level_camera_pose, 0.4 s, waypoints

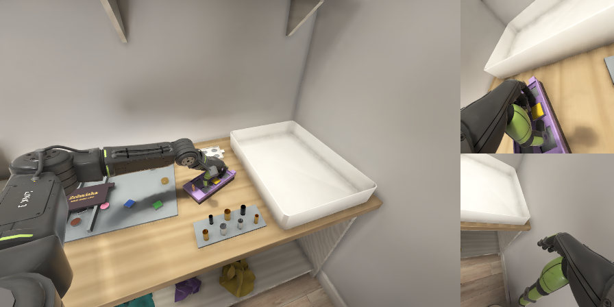R 418 303 126, 0 100 0, 39 0 92, 96, tips 15 -12 123, 21 106 124, 4 106 125, -13 107 122, -28 104 102. L -55 526 503, -1 100 0, -67 -1 -74, 23, tips 17 -21 106, 17 -73 107, 6 -44 74, -10 -41 64, -22 -39 58. Base. Camera 545, 0 61 79, 100 0 0
R604576281500600500539500592096t500500500i500500500m500500500r500500500l500500500 L486631376499600500433499426023t500500500i500500500m500500500r500500500l500500500 B500500500

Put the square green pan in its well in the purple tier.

L485625375499600500433499426023i500500501m500500499r500501502l501500501
